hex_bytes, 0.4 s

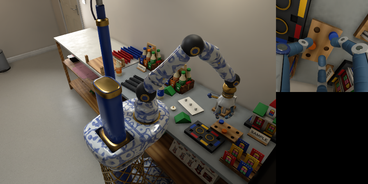R 463 835 849, -1 100 0, 87 0 49, 40, tips 0 -29 147, 24 14 147, -25 14 147. Base. Camera 947, -2 60 80, 100 4 0

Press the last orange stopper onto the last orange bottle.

59A7949908077FA831B72800800800800800800800800800800800800
